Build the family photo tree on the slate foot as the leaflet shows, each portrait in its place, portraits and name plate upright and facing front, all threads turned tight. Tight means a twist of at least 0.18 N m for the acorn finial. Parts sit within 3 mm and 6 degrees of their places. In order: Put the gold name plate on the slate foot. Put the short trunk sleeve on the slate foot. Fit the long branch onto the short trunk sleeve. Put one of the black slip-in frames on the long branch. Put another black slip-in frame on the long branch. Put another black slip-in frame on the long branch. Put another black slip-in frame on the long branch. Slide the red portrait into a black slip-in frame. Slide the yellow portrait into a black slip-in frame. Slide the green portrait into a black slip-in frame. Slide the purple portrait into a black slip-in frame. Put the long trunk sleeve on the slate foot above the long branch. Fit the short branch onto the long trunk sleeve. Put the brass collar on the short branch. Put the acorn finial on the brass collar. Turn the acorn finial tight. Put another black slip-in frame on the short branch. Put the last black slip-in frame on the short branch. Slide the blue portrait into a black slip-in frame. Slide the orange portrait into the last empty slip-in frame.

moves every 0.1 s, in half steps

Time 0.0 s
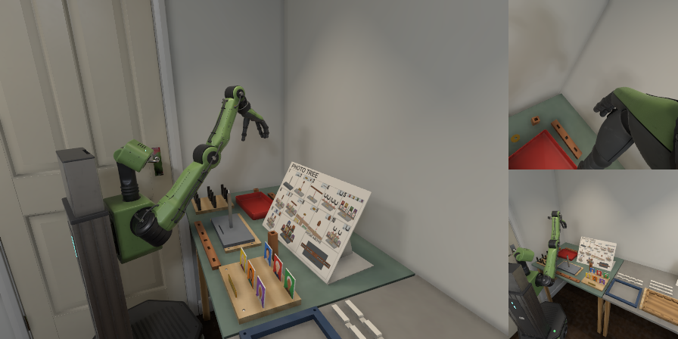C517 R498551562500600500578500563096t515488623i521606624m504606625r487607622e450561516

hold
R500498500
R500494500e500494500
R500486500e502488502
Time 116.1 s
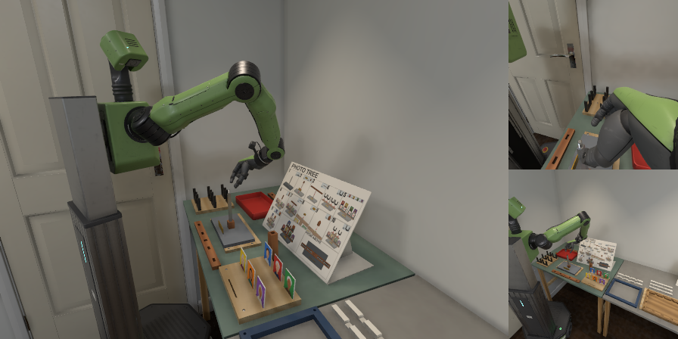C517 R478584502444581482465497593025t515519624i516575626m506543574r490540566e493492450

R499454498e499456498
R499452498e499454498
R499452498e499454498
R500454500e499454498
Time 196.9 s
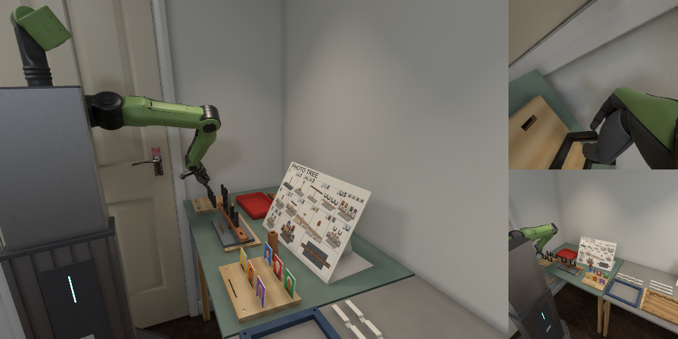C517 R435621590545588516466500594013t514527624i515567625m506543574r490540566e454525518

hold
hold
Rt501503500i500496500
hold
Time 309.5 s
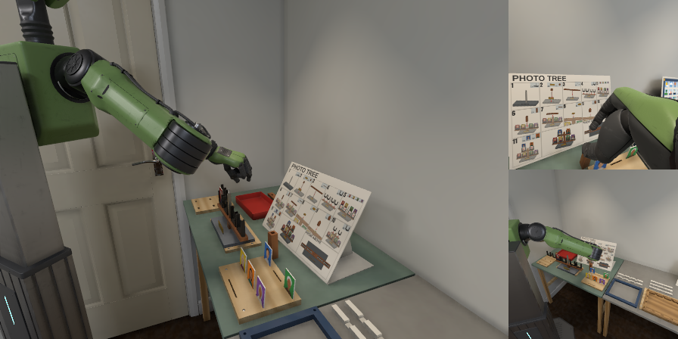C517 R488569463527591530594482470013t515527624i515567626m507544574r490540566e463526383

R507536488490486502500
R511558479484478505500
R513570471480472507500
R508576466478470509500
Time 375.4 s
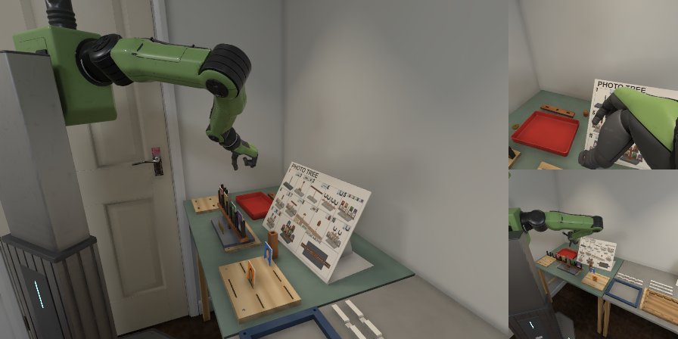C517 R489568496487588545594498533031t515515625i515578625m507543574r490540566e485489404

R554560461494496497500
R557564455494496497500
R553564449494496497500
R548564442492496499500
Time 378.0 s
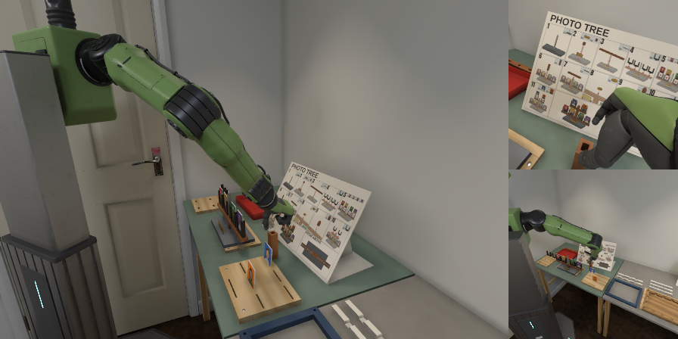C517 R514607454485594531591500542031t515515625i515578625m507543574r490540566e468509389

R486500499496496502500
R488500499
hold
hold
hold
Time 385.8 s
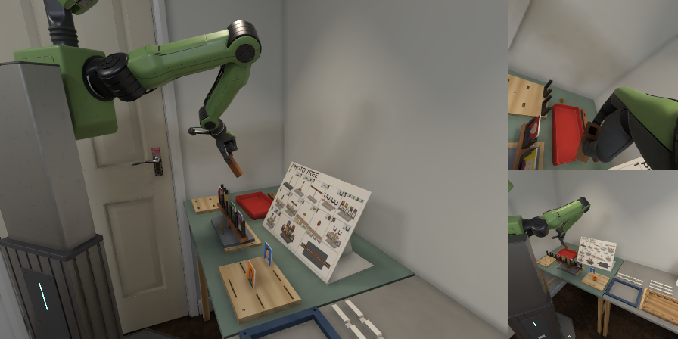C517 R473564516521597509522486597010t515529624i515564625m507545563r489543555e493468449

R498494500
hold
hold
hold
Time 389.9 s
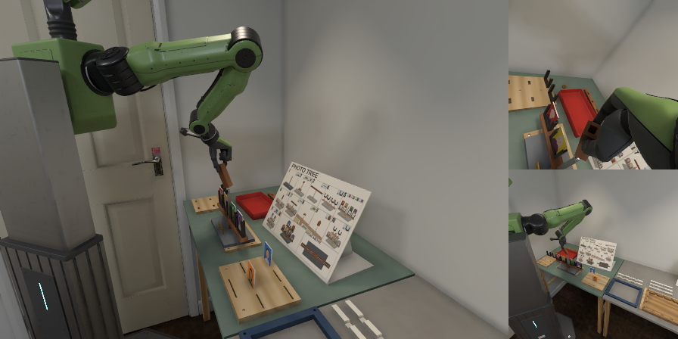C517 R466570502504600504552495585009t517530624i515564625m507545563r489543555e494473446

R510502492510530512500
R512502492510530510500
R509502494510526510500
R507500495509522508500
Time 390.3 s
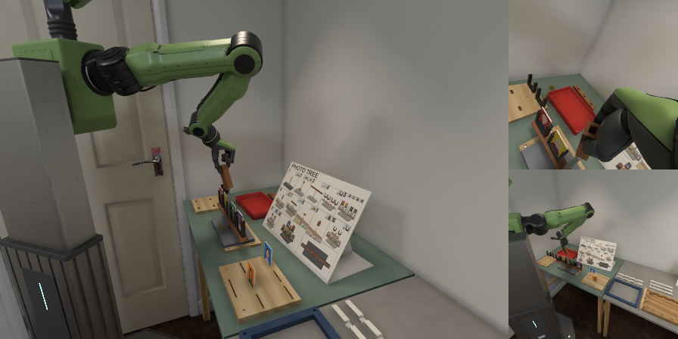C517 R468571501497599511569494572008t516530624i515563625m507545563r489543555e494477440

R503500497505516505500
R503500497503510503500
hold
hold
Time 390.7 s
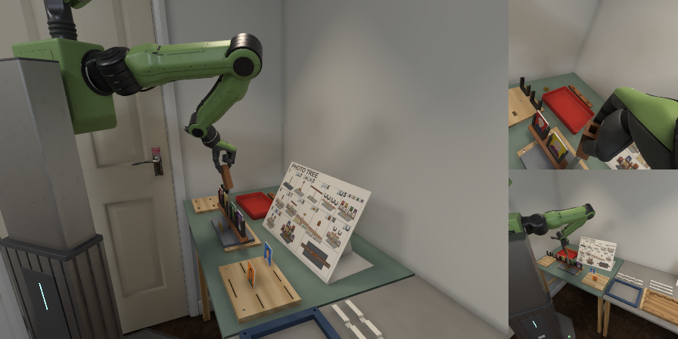C517 R469571501496599514573494568008t516531624i515563625m507545563r489543555e494478438

R498500500500500500500
hold
hold
hold
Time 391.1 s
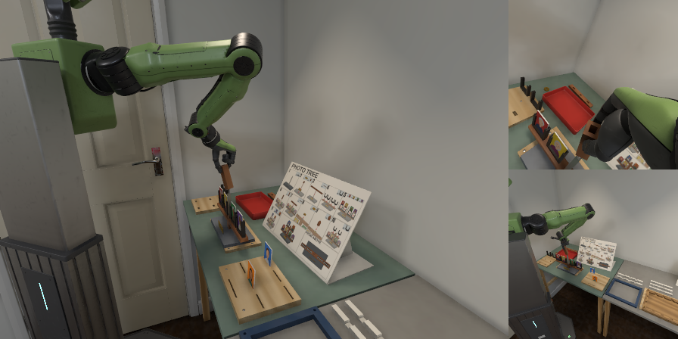C517 R468571501496599513573494568008t516531624i515563625m507545563r489543555e494478438

hold
R500498500
R500490500e500492498
R500474502e500476498
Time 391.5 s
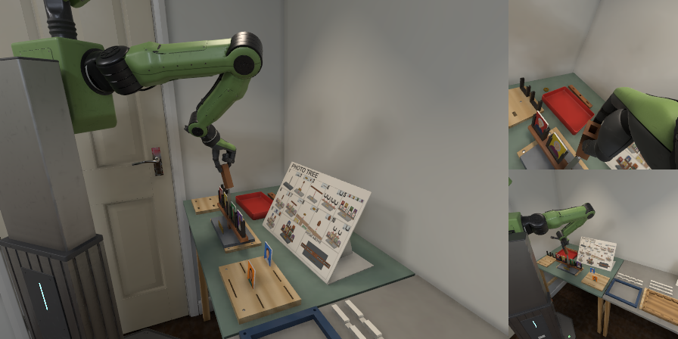C517 R469570501496599514574494568008t516531624i515563625m507545563r489543555e494477438

R500464500e500464498
R500466500e500466498
R500480500e500480498
hold
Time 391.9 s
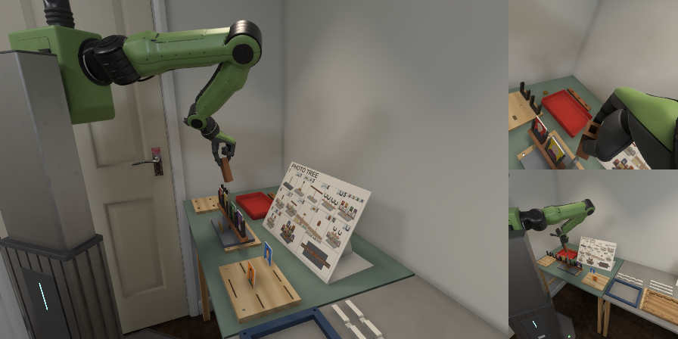C517 R469563501496599514573494568008t516531624i515563625m507545563r489543555e494471438

R500500500
hold
hold
R500502498501506504500
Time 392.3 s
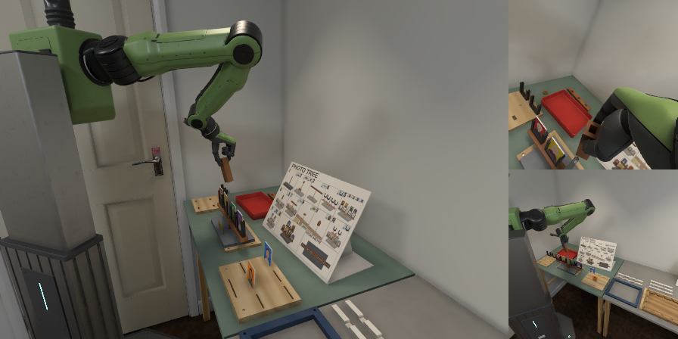C517 R469564501496599514574494567008t516531624i515563625m507545563r489543555e494471438

R503508497504514509500
R507512495506520511500
R509516494505524513500
R511516494507526516500
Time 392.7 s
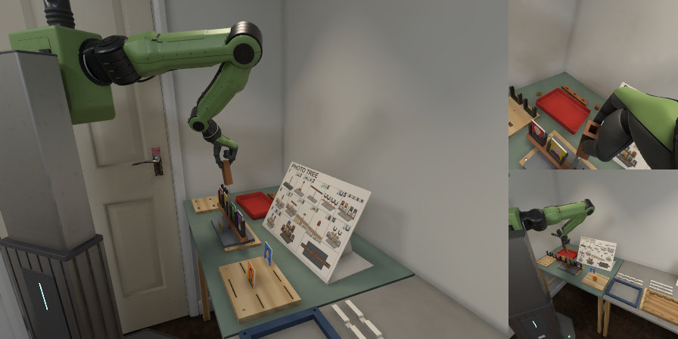C517 R470566500489598519584499555008t516531624i515563625m507545563r489543555e494471439

R509516494507526516500t500519494i503480493
R509514494505524513500
R508510493504520509500
R505508497503514507500
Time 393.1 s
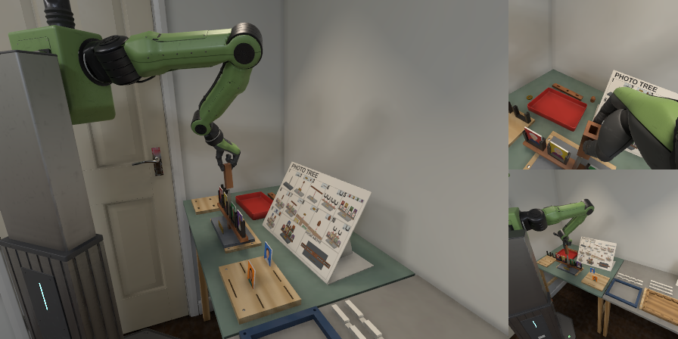C517 R472569499484595526591504540008t515531624i515563625m507545563r489543555e495471441

R504506499503510505500
hold
R500500498
hold
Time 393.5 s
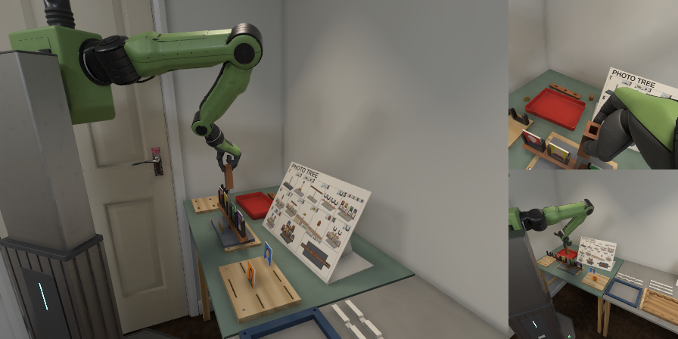C517 R472570499484595527593505538008t515531624i515563625m507545563r489543555e495471441

hold
hold
R500502500502506502500
R498502500503510505500
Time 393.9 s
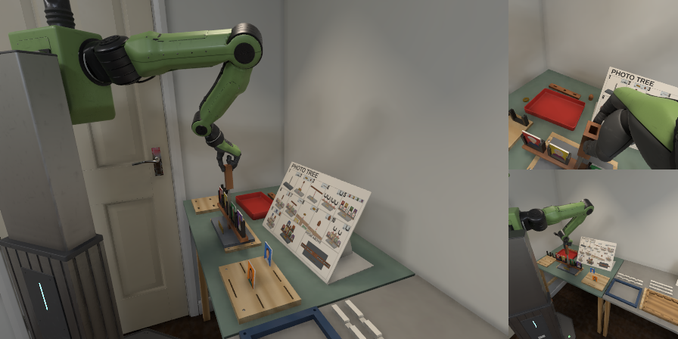C517 R472570499483594528593506535008t515531624i515563625m507545563r489543555e495471442

R498504502501508504500
R498504502499506504500
hold
hold
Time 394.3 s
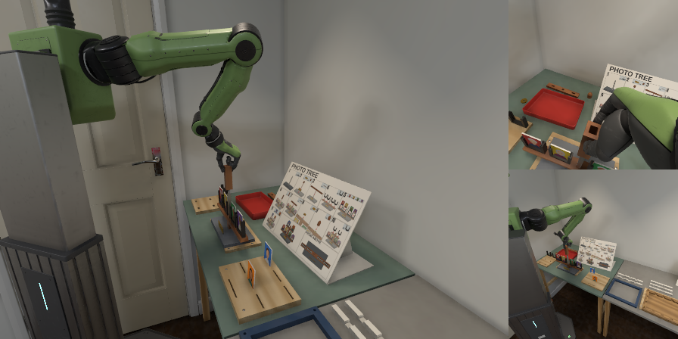C517 R472570499482594529595508532008t515531624i515563625m507545563r489543555e495469447

Rt503519494
hold
R500500500
R500508502e501510496
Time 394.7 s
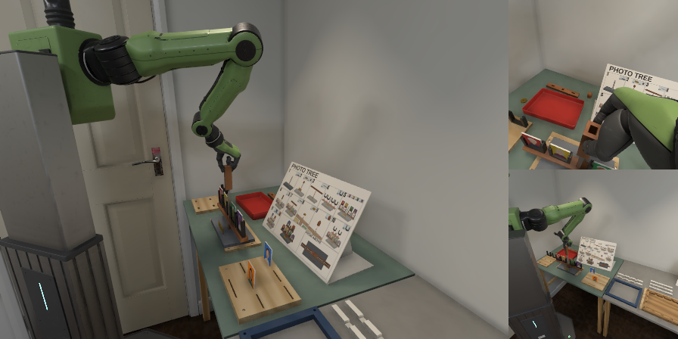C517 R472571499482594529594508532008t516531624i515563625m507545563r489543555e495469447

R500520500e501520496
R500524500500500500500e501526496
R500516500e500518498
hold
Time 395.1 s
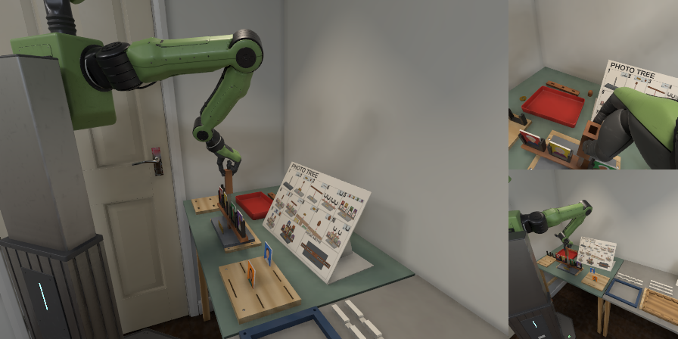C517 R472575499482594529594508532008t516531624i515563625m507545563r489543555e495473447

hold
hold
R498504500e500504500
R500512500e500514500
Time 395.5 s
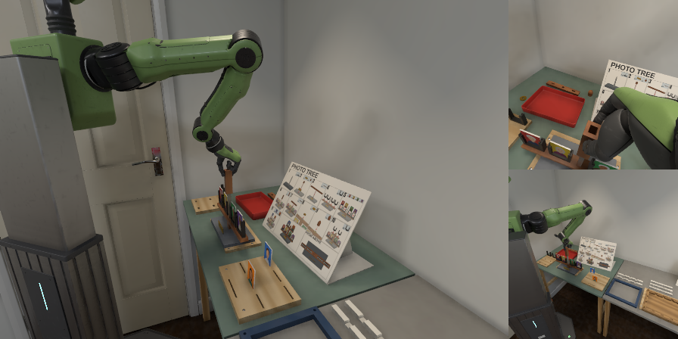C517 R472575499482594529594508532008t516531624i515563625m507545563r489543555e495474447

R500518500e500518500
R500514500e500514500
hold
hold
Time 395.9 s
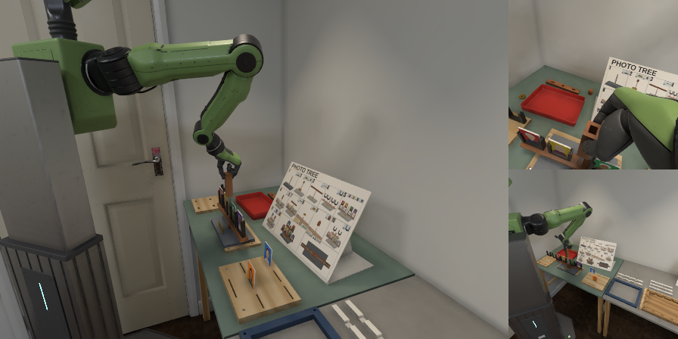C517 R472577499482594529594508532008t516531624i515563625m507545563r489543555e495476447

hold
R500504500e500506500
R500518500e500518500
R500534500e500534502
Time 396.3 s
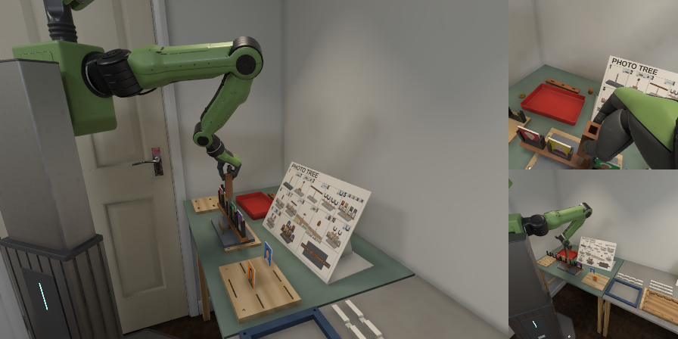C517 R472580499482594529594508532008t516531624i515563625m507545563r489543555e495478447

R498548502e499538514
R498556502e500538531
R500554502e500540520
R500552500e500544510
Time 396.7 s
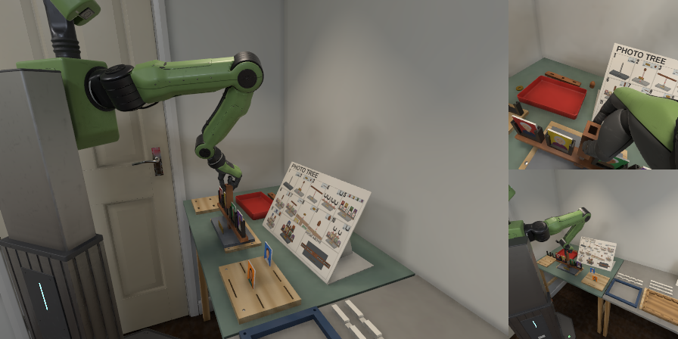C517 R472590499482594528594509532008t516530624i515563625m507545563r489543555e495487450

R500548498e500546498
R500546500e500546498
R498544500e499546494
R498536500e501550476
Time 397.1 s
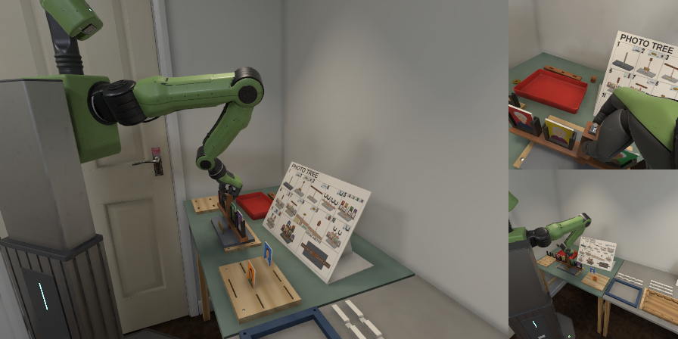C517 R472601499482594528594509532009t515530624i515563625m507545563r489543555e495497450

R498522500e502536474
hold
R500502500
hold
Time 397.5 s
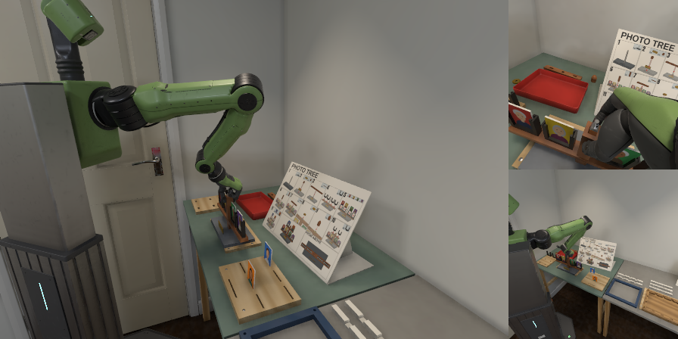C517 R472602499483594529595507532010t516529624i515564625m507545563r489543555e495501447

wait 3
Rt501511497i502489497
Rt500501500i500500501
Rt500499500i500501500
Rt500497500i500502500
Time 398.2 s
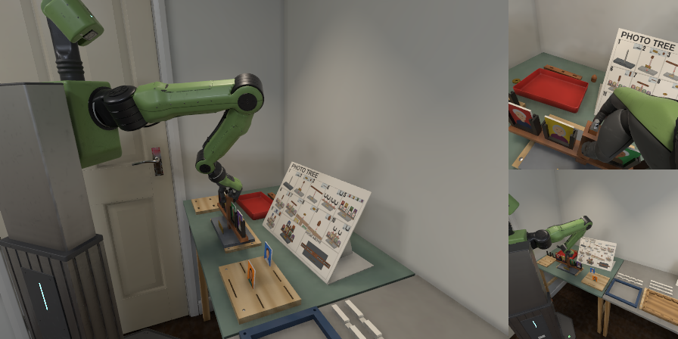C517 R472602499482594529594508532013t515527625i515566626m507545563r489543555e495501446

Rt500496500i500503499
Rt500492500i500508500m500499503r500499502
Rm500499506r500499505
Rm499500506r500499505
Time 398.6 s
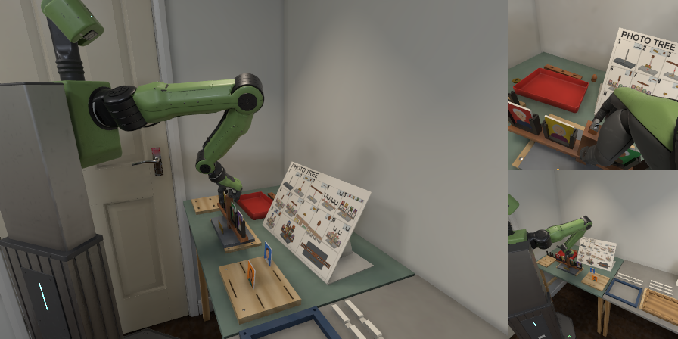C517 R472602499482594529594508532024t515520625i515574626m507544567r489542559e495501447

Rm499500506r500499505
Rm500500505r501499505
R500490500502502498500m500500504r501499504
R498474500508504493500r500499503
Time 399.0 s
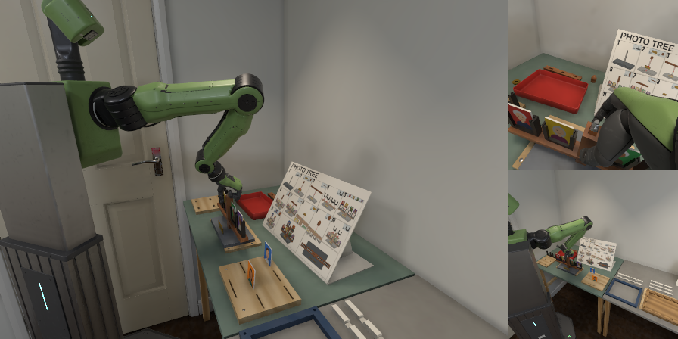C517 R472601499483594531595507531025t515519625i515574626m506544573r490541565e495502445

R499462504508498490500
R499460512507490485500t500501500m500500501
R502464521504482482500
R502470527500474482500
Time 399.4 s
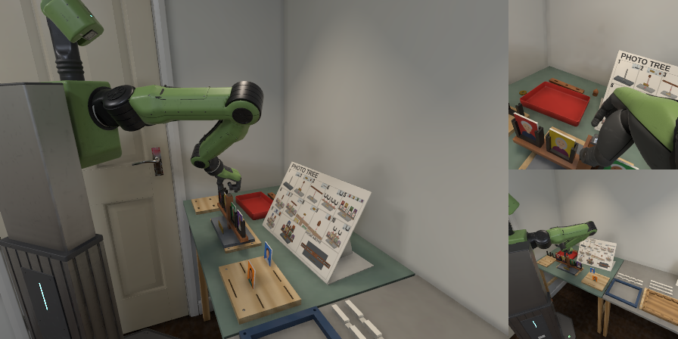C517 R472594501490594533593497538025t515519625i515575626m506544574r490540566e493507431

R502474531496470481500
R500474529494468478500
R500476527494468478500
R501478525494470480500
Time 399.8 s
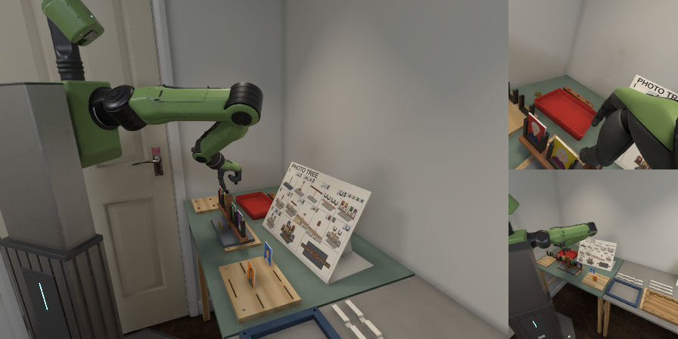C517 R473588508498596527578484560024t515520625i515575626m506544574r490540566e493508429

R502482521492472482500
R500492518491474484500
R498508508489482494500
R495524493491496506500
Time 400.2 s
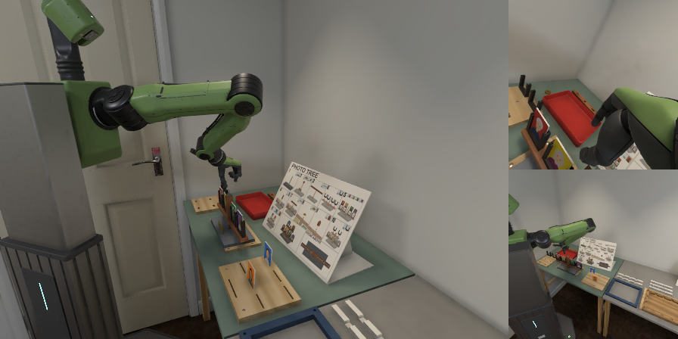C517 R473588510503598520566483573024t515520625i515575626m506544574r490540566e494502435

R494526489494502509500
R495516493497502505500
hold
hold
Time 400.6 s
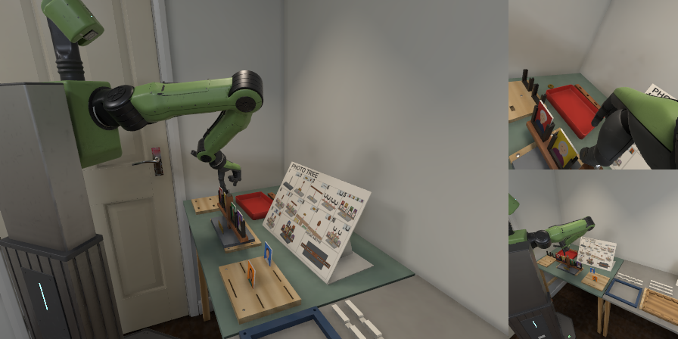C517 R472591508499598518568487572024t515520625i515575626m506544574r490540566e494500438

hold
B503500504
B512500515
B524501532
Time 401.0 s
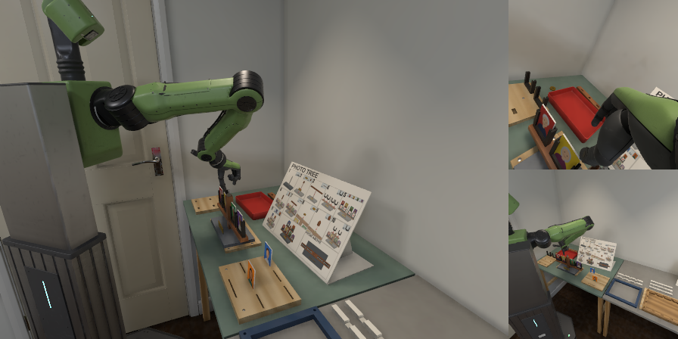C517 R471590513499598519566487574024t515520625i515575626m506544574r490540566e495500442

R500502510 B536502548
B545502559
B551503565
R497500501500500500500 B553503570
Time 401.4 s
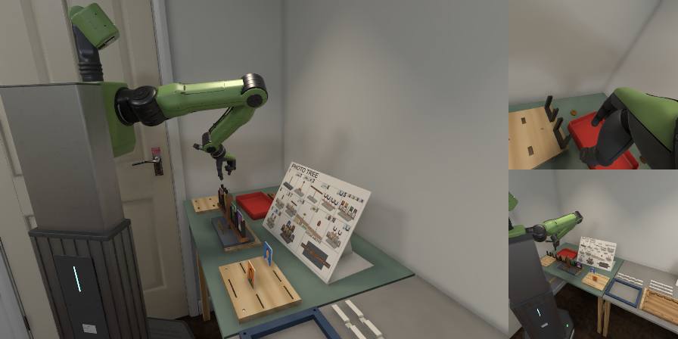C517 R462591552495598518551487585024t515520625i515575626m506544574r490540566e498500482

B552503569
B548503562
B541502553
B530501539
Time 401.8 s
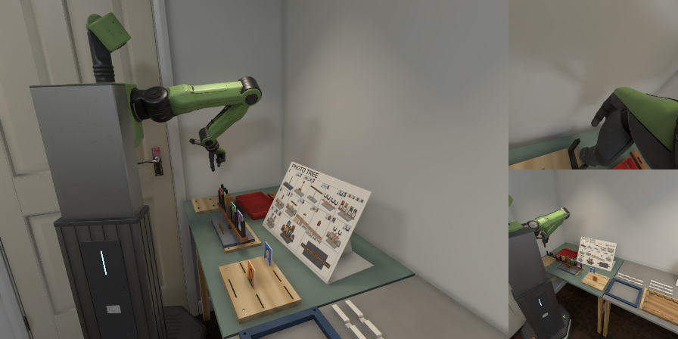C517 R447591587492598516536488593024t515520625i515575626m506544574r490540566e494499527

B518501523
R501496491
hold
R502498494
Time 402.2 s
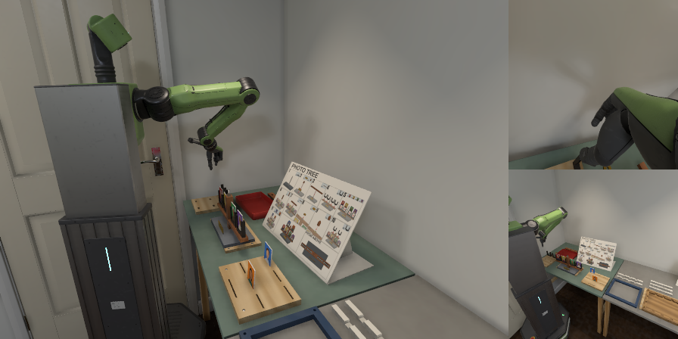C517 R444591591492598516533487593024t515520625i515575626m506544574r490540566e492500536

hold
hold
hold
hold
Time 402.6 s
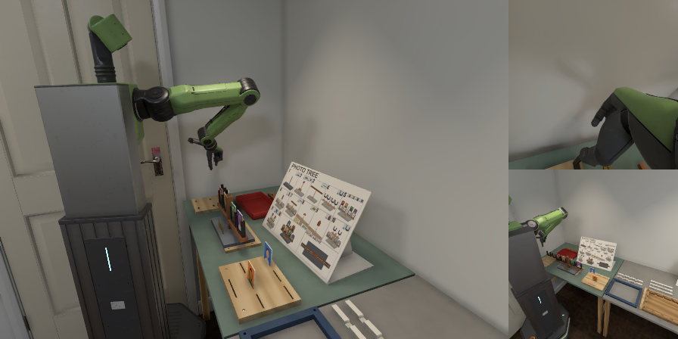C517 R444591591492598516533487593024t515520625i515575626m506544574r490540566e492500535

hold
R520496514503504495500t500499500
R541492529508508489500
R563488543513512482500
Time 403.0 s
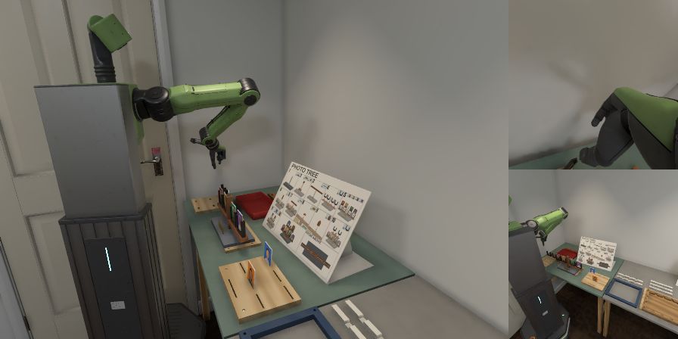C517 R450590595498598520536482591025t515519625i515575626m506544574r490540566e493501534

R581482548515514479500
R591478548516516477500
R596478541514518478500
R598478535512522477500
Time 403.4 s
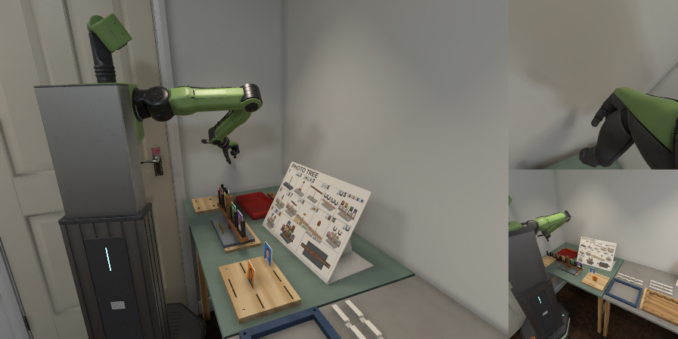C517 R471586605516594529543466584025t515519625i515575626m506544574r490540566e495506527

R600476532511524478500e505528472
R600476525508524479500e505534469
R604478516505526479500e504546464
R606482507502528480500e501558464
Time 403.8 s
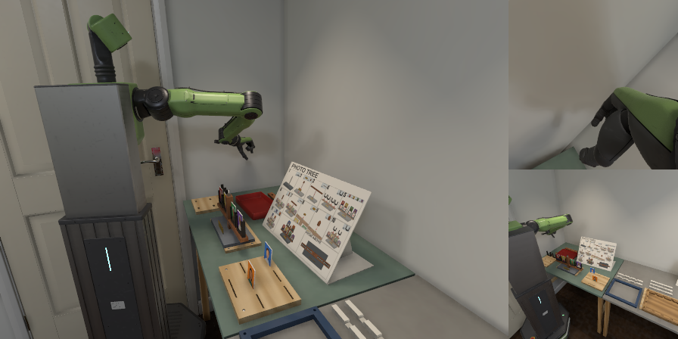C517 R493581609536589529551455573025t515519625i515575626m506544574r490540566e496513521

R605486501501530481500
R605490494497530483500
R605496484496532485500
R600506473492534487500
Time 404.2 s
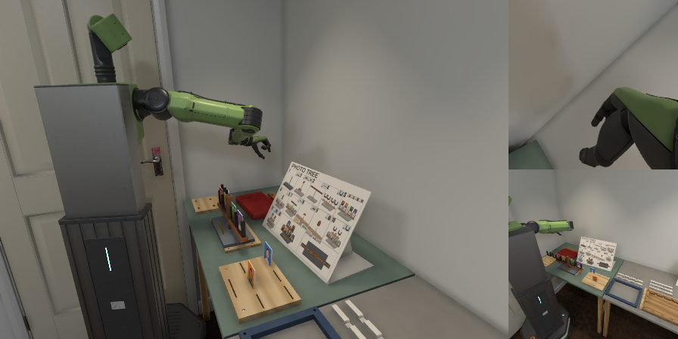C517 R516581606551584517561450561025t515519625i515575626m506544574r490540566e495526515

R594514464487536491500
R583526459485534494500
R573536454483532500500
R558546450480532503500
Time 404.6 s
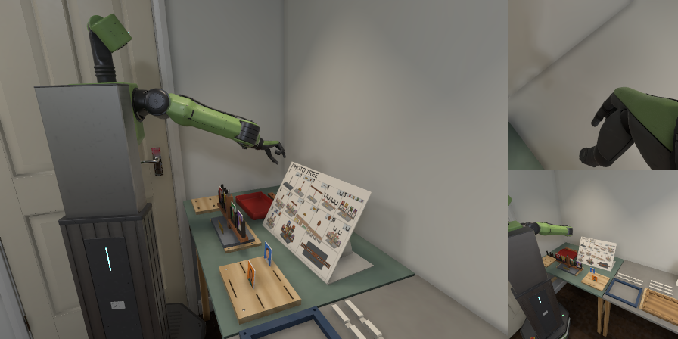C517 R532587598555584496573455552025t515519625i515575626m506544574r490540566e491539514

R543554450478530507500
R527562453476526513500
R514566456475524514500
R499570460474522519500
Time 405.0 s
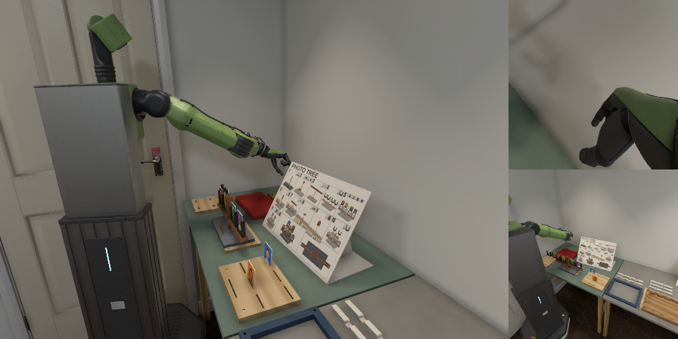C517 R538602586542585468587472541025t515519625i515575626m506544574r490540566e485551518

R486572465475518521500
R472574470474514523500
R466570476475512524500
R462560485479508522500
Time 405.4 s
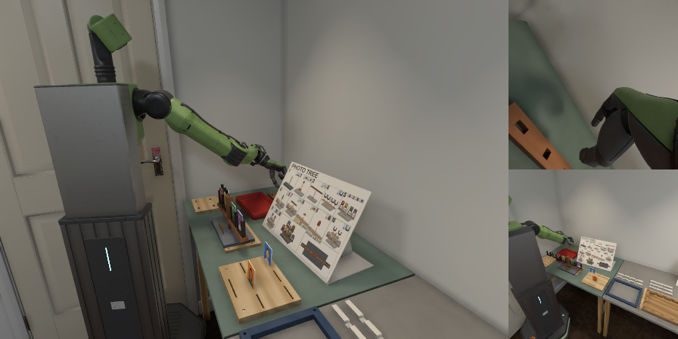C517 R532617580523583449594495534025t515519625i515575626m506544574r490540566e477561525

R465546490483506520500
R472534495487504515500
R478522496492502511500
R488510499497500505500
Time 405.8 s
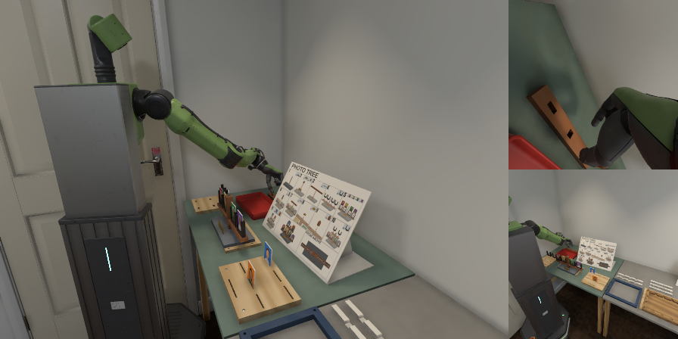C517 R526624578514580442594507532025t515519625i515575626m506544574r490540566e472565530

R496504499
hold
hold
hold
R500518500503500502500
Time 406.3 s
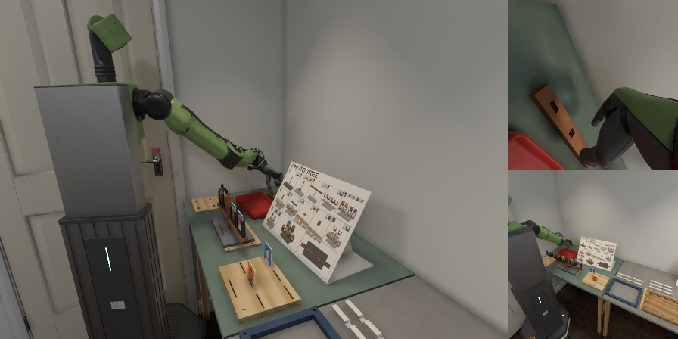C517 R526624578514580442594507532025t515519625i515575626m506544574r490540566e472565530

R502536501506500502500
R502542501508500503500
R502540501508500503500
R500532500
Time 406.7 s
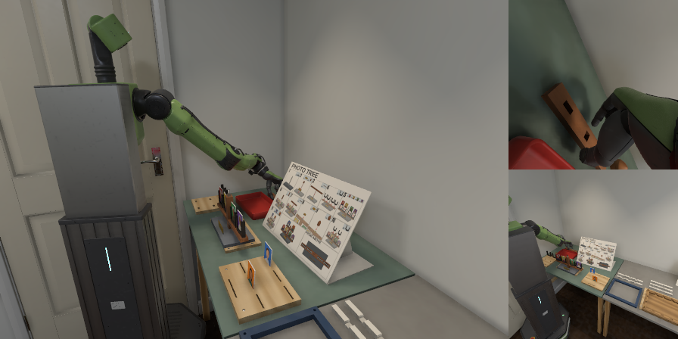C517 R526633578511583446594508533025t515519625i515575626m506544574r490540566e470567531

R498520499503500502500
R500508500
hold
hold
Rt499506500i500494500
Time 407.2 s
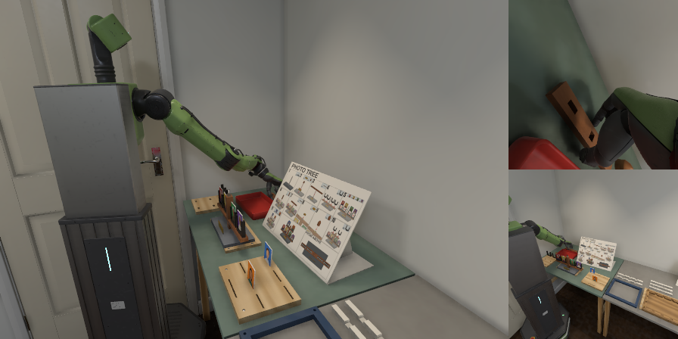C517 R526635578511584447594508533025t515519625i515574625m506544574r490540566e469567531

Rt500506500
Rt500506500
R498502499t500505500i501493500
Rt500505500i501493500
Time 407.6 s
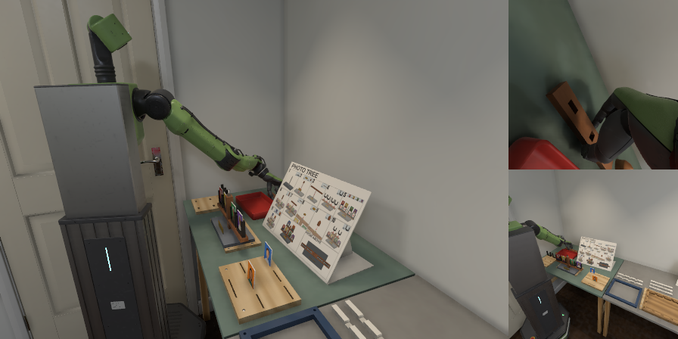C517 R526635578511584447594508533016t515525625i514570626m506544574r490540566e469567531

Rt500505500i501493500
Rt500507498i501491498
Rt501518494i503480493m500500497r500500498
Rt503529489i505470488r500500497
Rt504531488i506469487m500500497
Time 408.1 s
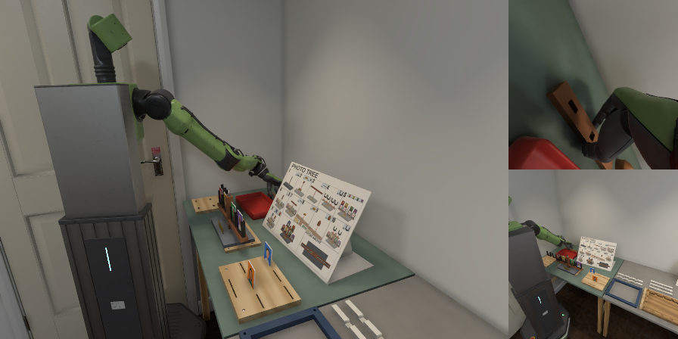C517 R526635578511584447594508533012t515528624i515567625m506544572r490540563e469567531

Rt504532487m500500497r500500497
Rt503531488m500500497r500500497
Rm500500497
Ri506469487m500500497r500501497
hold
